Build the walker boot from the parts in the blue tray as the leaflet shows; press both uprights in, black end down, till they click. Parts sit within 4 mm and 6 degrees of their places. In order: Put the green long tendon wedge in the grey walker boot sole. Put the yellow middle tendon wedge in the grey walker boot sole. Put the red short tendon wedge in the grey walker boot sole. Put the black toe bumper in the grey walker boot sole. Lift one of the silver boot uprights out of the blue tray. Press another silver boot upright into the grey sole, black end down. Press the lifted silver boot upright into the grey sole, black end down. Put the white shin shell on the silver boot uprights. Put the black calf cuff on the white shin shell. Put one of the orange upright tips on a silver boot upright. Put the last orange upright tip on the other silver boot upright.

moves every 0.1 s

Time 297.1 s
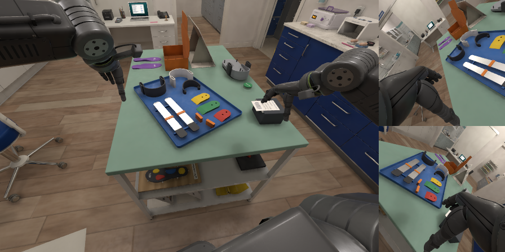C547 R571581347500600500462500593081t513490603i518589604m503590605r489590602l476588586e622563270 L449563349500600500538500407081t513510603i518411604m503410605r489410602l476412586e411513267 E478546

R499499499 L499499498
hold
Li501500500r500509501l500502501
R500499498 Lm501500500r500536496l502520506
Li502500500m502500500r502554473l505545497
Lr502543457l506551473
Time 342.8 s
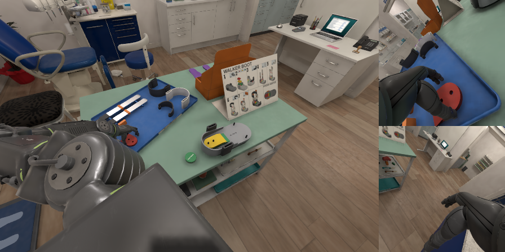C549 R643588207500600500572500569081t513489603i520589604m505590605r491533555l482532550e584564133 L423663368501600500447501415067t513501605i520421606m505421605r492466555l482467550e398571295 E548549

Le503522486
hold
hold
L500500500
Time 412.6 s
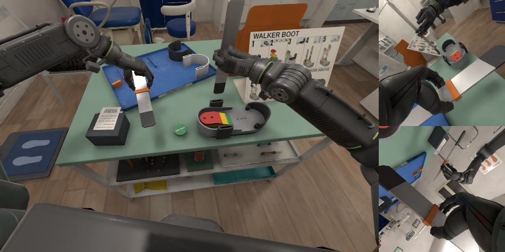C554 R529562363485500599401500485035t514515605i520562605m506562605r491536547l482535543e610578273 L460585354501600501404501471035t513487605i519440605m506440605r492464547l482465543e390548291 E508554

R502523498
R501514498
hold
hold
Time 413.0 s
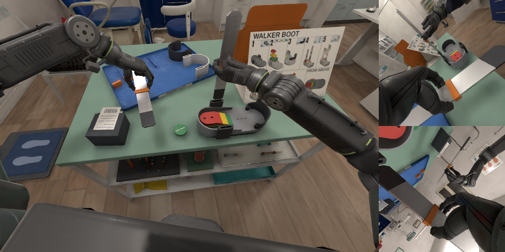C554 R529568363485500599401501485035t514515605i520562605m506562605r491536547l482535543e610580272 L460585354501600501404501471035t513487605i519440605m506440605r492464547l482465543e390548291 E508554

Rt500522495i498489497
hold
hold
R500502499
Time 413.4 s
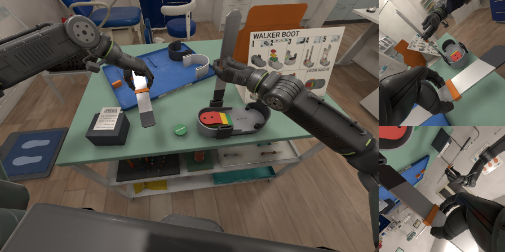C554 R529569363485500599401501485035t513515605i520562605m506562605r491536547l482535543e610581272 L460585354501600501404501471035t513487605i519440605m506440605r492464547l482465543e390548291 E508554

R499506499
R499508499
R500509499
R500509499
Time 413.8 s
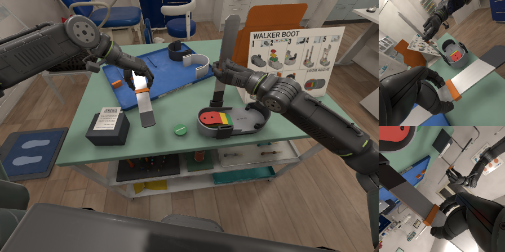C554 R529571363485500599401501485035t513515605i519562605m506562605r491536547l482535543e610582271 L460585354501600501404501471035t513487605i519440605m506440605r492464547l482465543e390548291 E508554

R500509499
R500506498
R500505498500501500500
R501504499
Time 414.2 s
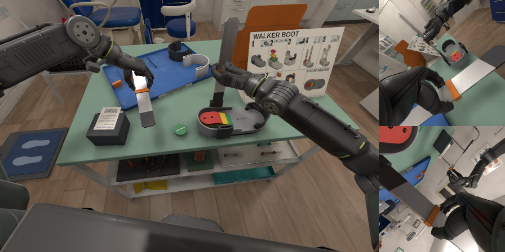C554 R529572363485500599401500485035t511515604i519562605m505562605r491536547l482535543e610583272 L460585354501600501404501471035t513487605i519440605m506440605r492464547l482465543e390548292 E508554

hold
hold
hold
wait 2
Rt504522495
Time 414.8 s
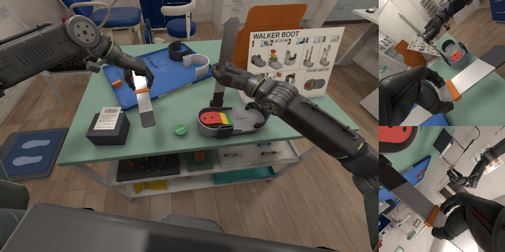C554 R529573363486499599401500486035t511515604i518562605m505562605r491536547l482535543e609584271 L460585354501600501404501471035t513487605i519440605m506440605r492464547l482465543e390548292 E508554

hold
hold
hold
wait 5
R501496499t505522495
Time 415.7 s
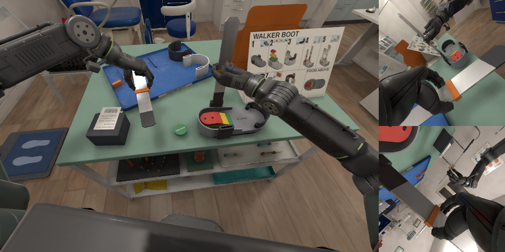C554 R529573363486499599401500486035t511515604i518562605m505562605r491536547l482535543e609584271 L460585354501600501404501471035t513487605i519440605m506440605r492464547l482465543e390548292 E508554

R501489499
R500488499
hold
hold
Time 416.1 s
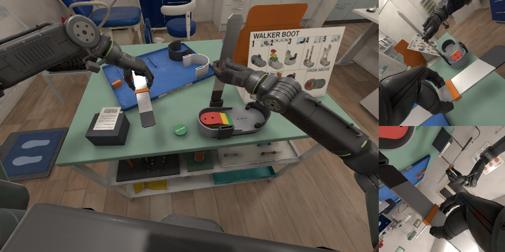C554 R529570363486500599401500486035t515514605i519562605m506561605r491536547l482535543e610582271 L460585354501600501404501471035t513487605i519440605m506440605r492464547l482465543e390548291 E508554

Rt499523494
hold
hold
R501500498501499498500
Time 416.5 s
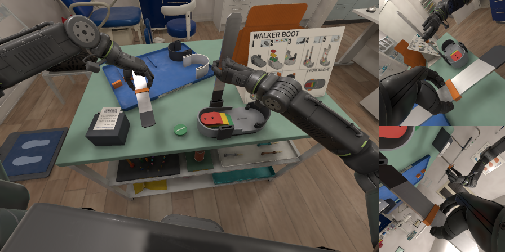C554 R529570363486500599401501486034t514515605i519562605m506562605r491536547l482535543e610582272 L460585354501600501404501471035t513487605i519440605m506440605r492464547l482465543e390548291 E508554

R501501497501498497500 Lt501477495
R501503497501498497500
R500506497t500522495i500489498
R500507498
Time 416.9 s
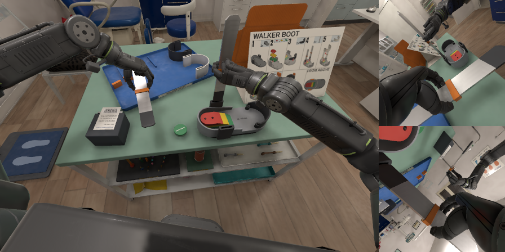C554 R529571363484500599401503484035t514515605i520562605m506562605r491536547l482535543e611580272 L460585354501600501404501471035t513487605i519440605m506440605r492464547l482465543e390548291 E508554

R500508498
hold
hold
hold
hold
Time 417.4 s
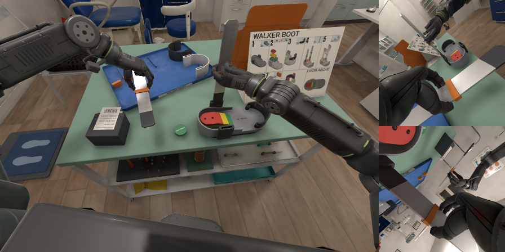C554 R529573363484500599401504484035t514515605i520562605m506562605r491536547l482535543e611580271 L460585354501600501404501471035t513487605i519440605m506440605r492464547l482465543e390548291 E508554

R501508498t500526493i498487497m499488496
R501517499t501535487i498482495m499483493
R501526499t501537486
R500528498t502538485i498480494m499481493
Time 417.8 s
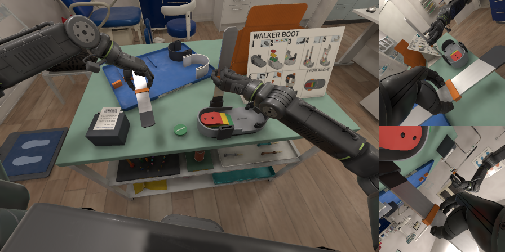C554 R529578363484500599401503484034t514515604i520562605m506562605r491536547l482535543e610582270 L460585354501600501404501471035t513487605i519440605m506440605r492464547l482465543e390548291 E508554

R500525498
R500521498
R500517498
R500514498
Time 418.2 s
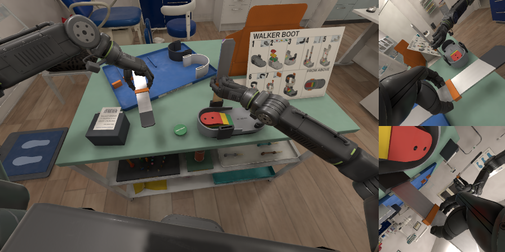C554 R529585363484499599401503484034t513516605i520562605m505562605r491536547l482535543e610585269 L460585354501600501404501471035t513487605i519440605m506440605r492464547l482465543e390548291 E508554

R500513499
R500515499
R501514500
hold
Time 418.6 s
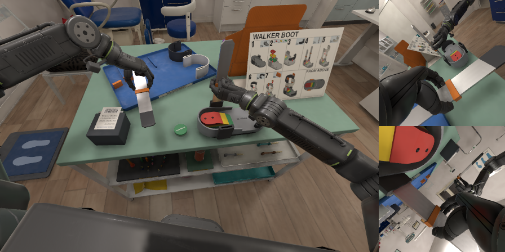C554 R529587363484498599401503484034t510515604i518562605m504562605r491536547l482535543e609586270 L460585354501600501404501471035t513487605i519440605m506440605r492464547l482465543e390548293 E508554

hold
hold
R501504500
R501498500t507535487i501481495m501482493
R501492500t506534488i501482496m501483494
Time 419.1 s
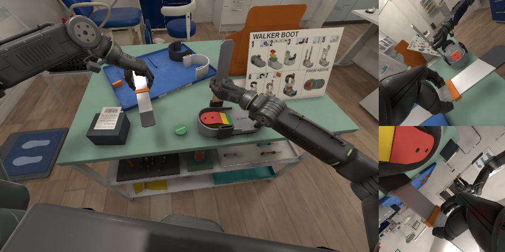C554 R529586363484498599401502484034t510515604i518562605m504562605r491536547l482535543e609586270 L460585354501600501404501471035t513487605i519440605m506440605r492464547l482465543e390548293 E508554

R501489499
R500489498t503533489i499483496
Rm499484494
Rt500532489
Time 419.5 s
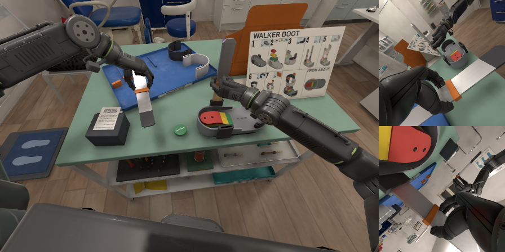C554 R529584362484500599401503484034t514515605i520562606m506561605r491536547l482535543e610585269 L460585354501600500404501471035t513487605i519440605m506440605r492464547l482465543e390548291 E508554

hold
hold
hold
R500501499t499524493i499487497m499488496
R500503499t499508499i500496499m500496499
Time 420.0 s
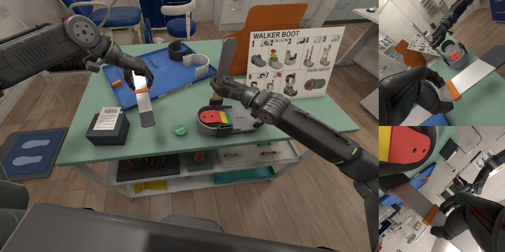C554 R529584362484500599401504484034t514515605i519562606m506561605r491536547l482535543e610585269 L460585353501600501404501471035t513487605i519440605m506440605r492464547l482465543e390548291 E508554

Rt500499500i500501500m500501500
Rt500499500i500501500m500501500
Rt500498500i500501500m500501500
Rt500498500i500502500m500502500
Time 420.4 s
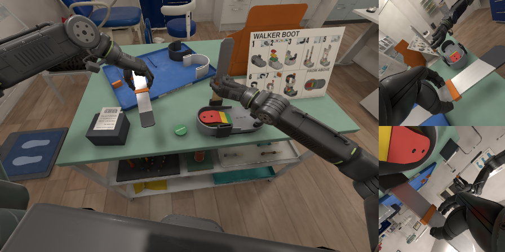C554 R529584363484499599401504484038t514513605i520564606m506563605r491536547l482535543e610585269 L460585354501600501404501471035t513487605i519440605m506440605r492464547l482465543e390548291 E508554

Rt500493500i500507500m500507500r500498502l500500502
R500500497t499492500i500509500m499509500r500499505l500498504 L500497499
R502500487t499494500i500506500r500499504l501498505 L500488499
R504500475t499498500 L501477499
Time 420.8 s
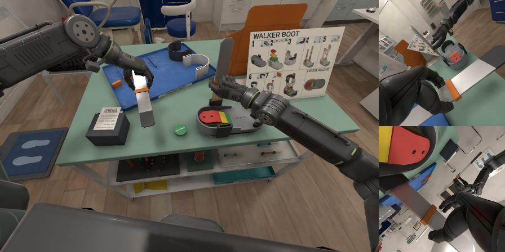C554 R529585362484500599401504484053t513506605i520572606m506572605r491534551l482534547e610585268 L460584354501600501404501471035t513487605i519440605m506440605r492464547l482465543e390548291 E508554

R505500465499500500500r500500502 L501471498
R506499460495500499500l500500501e510510472 L501471498
R505498464485500498500r500500502l500500501 L501479498
R503497470473499496500l500500501
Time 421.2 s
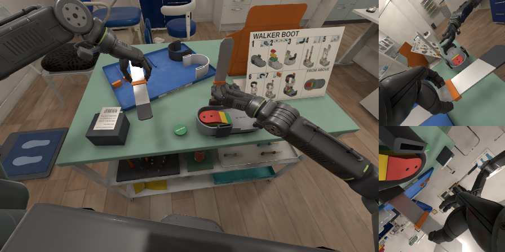C554 R531585351484505599401504484054t513506605i520572606m506573605r491534553l482533549e613588261 L459576354501600501404501471035t513487605i519440605m506440605r492464547l482465543e390545292 E508554

R502497475464499494500r500500502
R502497477458499493500l500500501
R502498477455499493500 Li500510498m499510497
R502497477454499492500
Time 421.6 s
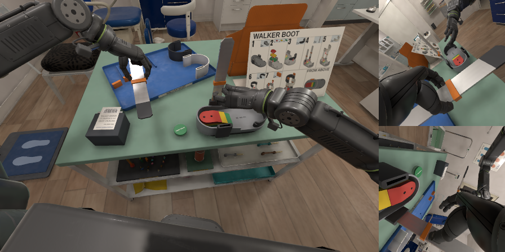C554 R531585344486546588402503482054t512506605i520572606m505573605r491534555l482533550e617577265 L460575354501600501404501471035t513487605i520440605m506440606r492464547l482465543e391545292 E508554

R502497477454499492500
R501497477454499492500
R501498478454499492500
R501498478454499492500e483474532
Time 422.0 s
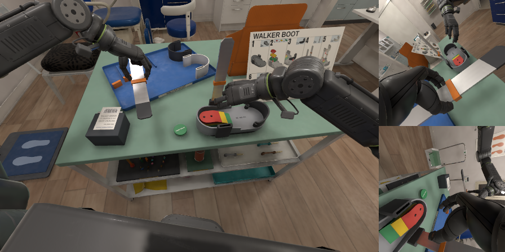C554 R532587336491583555402502480054t512506605i520572606m505573605r491534555l482533550e613570274 L460575354501600501404501471035t513487605i521440605m506440606r492464547l482465543e390545292 E508554

R501498480456499493500e483470530
R501498482460499493500e485466526
R501499486467499494500e488469520
R501499489476500496500e490475515
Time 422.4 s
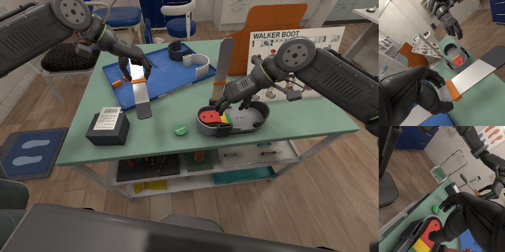C554 R533587329498599513402500478054t512506605i520572606m505573605r491534555l482533550e609560282 L460575354501600501404501471035t513487605i521440605m506440606r492464547l482465543e390545292 E508554

R501499493485500497500
hold
hold
hold
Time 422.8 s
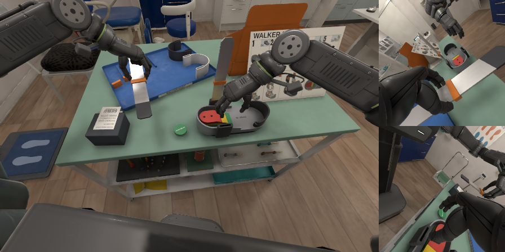C554 R533587327500600500402500478054t512506605i520572606m505573605r491534555l482533550e607556284 L460575353501600501404501471035t513487605i521440605m506440606r492464547l482465543e391545292 E508554

hold
R501499499 L500498499
R501496499e499497500 L500495499e502494501
R501489499e499490500 L501488499e501488501
R500481499e499482501 L501480498e501480501
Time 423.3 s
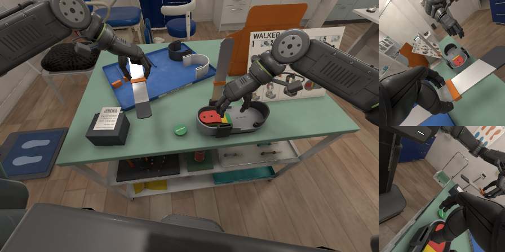C554 R533587327500600500402500478054t512506605i520572606m505573605r491534555l482533550e607556284 L460574354501600501404501471035t513487605i521440605m506440606r492464547l482465543e391544292 E508554

R500473498e499476501 L501472498e502476502
R500471498e499475501 L500470498e502475502
R500471499e499475501 L500470499e502474502
R501472499e499475501 L500472499e502475502
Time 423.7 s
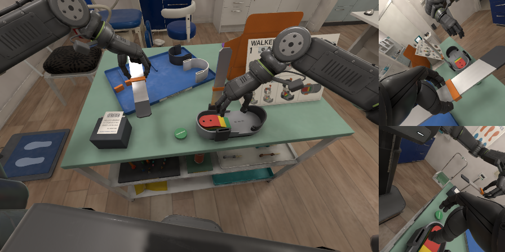C554 R533585327500600500402500478054t512506605i520572606m505573605r491534555l482533550e607555284 L460573354501600501404501471035t513487605i521440605m506440606r492464547l482465543e391544292 E508554

R501475499e499477501 L501475499e502477502
R501478499e499479501 L501477499e501479502
R500476499e499477501 L501475498e501476502
R500472499e499473501 L501471498t503477495i498511497e501472501
